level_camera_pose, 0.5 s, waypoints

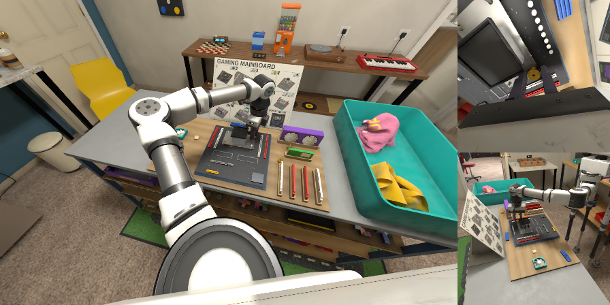R 114 484 500, -1 100 0, 50 0 86, 29. Base. Camera 1370, 0 77 63, 100 0 0
R528621375499600500550500586029 B500500500

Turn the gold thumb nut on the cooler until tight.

R528621375499600499450500586029
